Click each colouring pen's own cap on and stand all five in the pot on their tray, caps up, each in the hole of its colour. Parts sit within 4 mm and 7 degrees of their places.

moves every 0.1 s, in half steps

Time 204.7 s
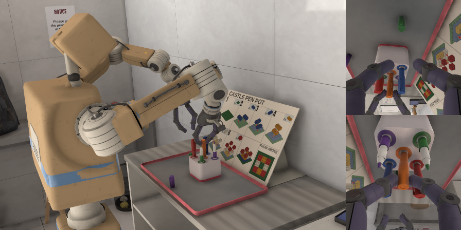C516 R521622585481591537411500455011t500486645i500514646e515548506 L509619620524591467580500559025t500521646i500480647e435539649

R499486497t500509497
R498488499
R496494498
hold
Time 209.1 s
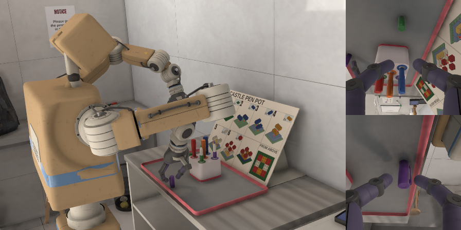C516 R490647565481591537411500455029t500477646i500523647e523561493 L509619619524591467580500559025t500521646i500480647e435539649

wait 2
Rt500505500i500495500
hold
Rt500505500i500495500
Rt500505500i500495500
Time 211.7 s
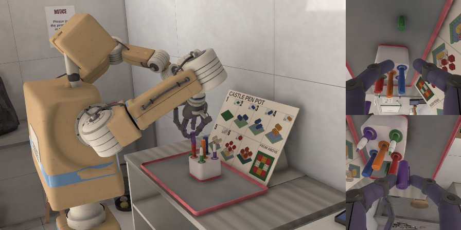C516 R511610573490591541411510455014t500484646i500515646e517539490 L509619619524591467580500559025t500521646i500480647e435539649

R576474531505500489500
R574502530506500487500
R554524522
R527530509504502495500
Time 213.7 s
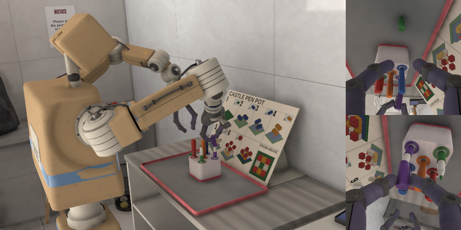C516 R530617581501588547413524457014t500484646i500515646e519545494 L509619619524591467580500559025t500521646i500480647e435539649

R505500503494500513500
R504502502489500517500
R503502499490500520500
R501502498490500520500
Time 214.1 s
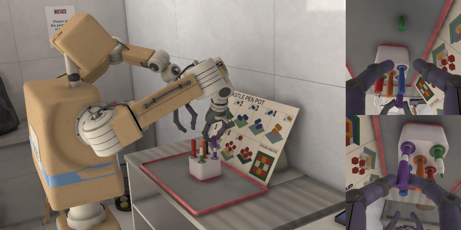C516 R531618582488590541411508456014t500484646i500515646e517546499 L509619620524591467580500559025t500521646i500480647e435539649

hold
hold
R497496496500500500500
hold
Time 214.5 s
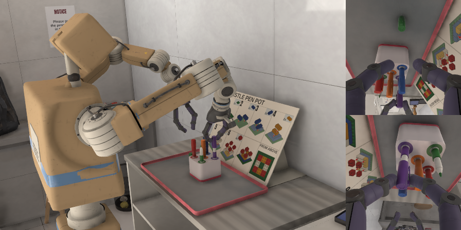C516 R531618582485591539411505455014t500484646i500515646e516547502 L509619619524591467580500559025t500521646i500480647e435539649

hold
R496506498
R496514498
R496514498501500503500
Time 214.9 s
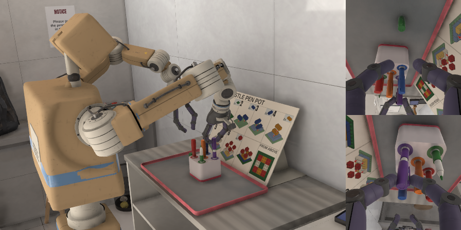C516 R530620582485591539411505455014t500484646i500515646e517548502 L509619620524591467580500559025t500521646i500480647e435539649

R497512496
R499506497
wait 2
Rt500507498i500491497
R497498496t500502499i500497499
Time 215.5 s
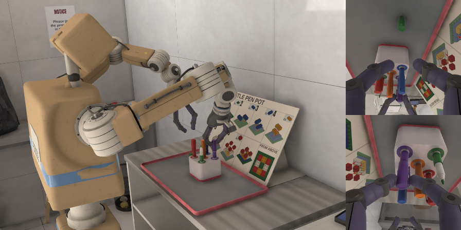C516 R531622582484590540411504455014t500484646i500515646e517549503 L509619620524591467580500559025t500521646i500480647e435539649

Rt500499500i500501500
Rt500497500i500503500
Rt500496500i500504500
hold
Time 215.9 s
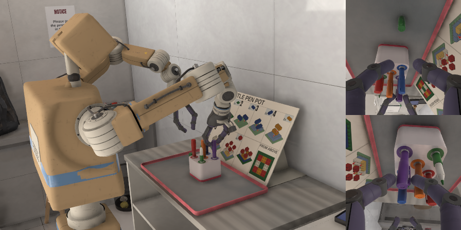C516 R531622582484590540411504455020t500481646i500518646e517549502 L509619620524591467580500559025t500521646i500480647e435539649

hold
Rt500498500
R496494498i500501500
R498476499496500503500
R499458497493500505500
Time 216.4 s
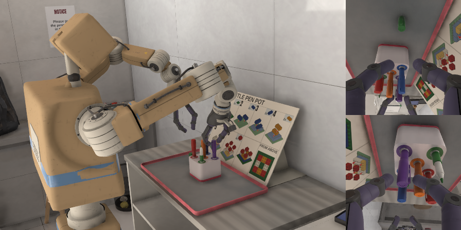C516 R531620582483591539411503455026t500478646i500521647e516548503 L509619619524591467580500559025t500521646i500480647e435539649

R496466498
hold
hold
hold
hold
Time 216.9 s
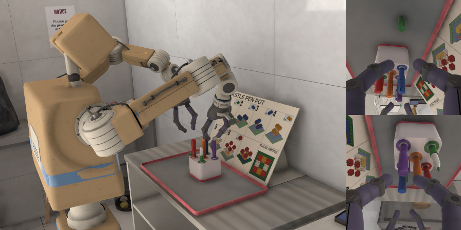C516 R530616582482591537411500455026t500478646i500521647e514546506 L509619620524591467580500559025t500521646i500480647e435539649

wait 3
Rt500505500i500495500
hold
Rt500505500i500495500
Rt500505500i500495500
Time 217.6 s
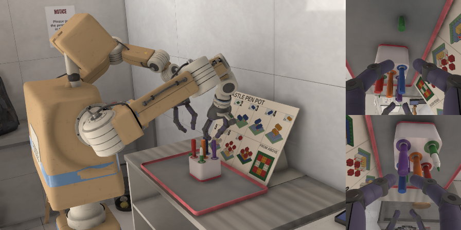C516 R530616582482591537411500455016t500483646i500516647e514546506 L509619620524591467580500559025t500521646i500480647e435539649

Rt500505500i500495500
Rt500505500i500495500
Rt500505500i500495500
Rt500505500i500495500
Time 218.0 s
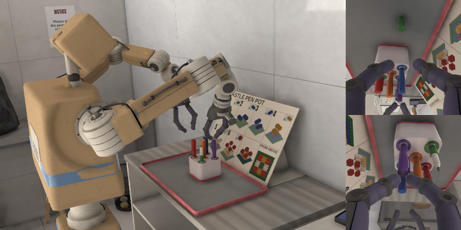C516 R530616582482591537411500455004t500490646i500511647e514546506 L509619620524591467580500559025t500521646i500480647e435539649

Rt500505500i500495500
Rt500505500i500495500
R497500496t500503499i500494498
R497508496t500513494i500480490
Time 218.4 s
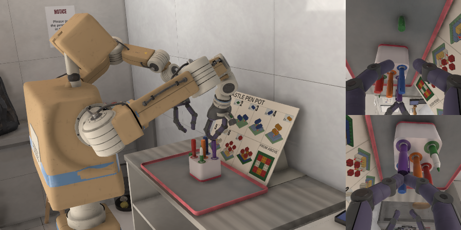C516 R530616582482591537411500455000t500493646i500507647e514546506 L509619620524591467580500559025t500521646i500480647e435539649

R499516497t500517491i500475486
R499524497t500524486i500466477
R497530496t500529480i500459468
R497534496t500528481
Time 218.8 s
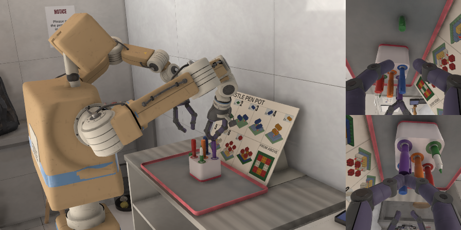C516 R531617582483591538411502455000t500496644i500505645e515547505 L508619619524591467580500559025t500521646i500480647e435539649

R496536494496500503500i500460469
Ri500460470
R496528494
R496516494
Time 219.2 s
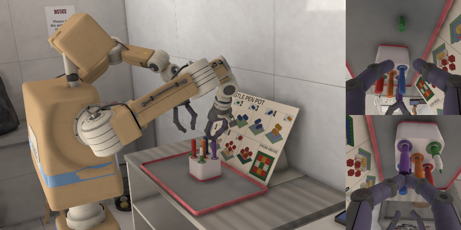C516 R531617582482591538411501455000t500496644i500505645e515547506 L509619620524591467580500559025t500521646i500480647e436539649

R495504496
R495492497
R493488496
R494488495t500527482
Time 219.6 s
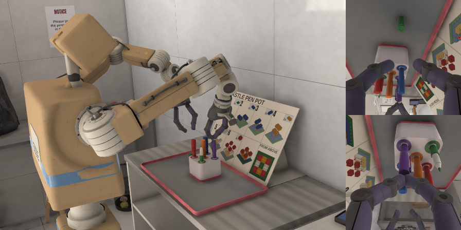C516 R531616582481591537411500455000t500496644i500505645e514546506 L509619620524591467580500559025t500521646i500480647e435539649

hold
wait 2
Rt500524485i500463474
Rt500508494i500482489
Rt500488500i500508499
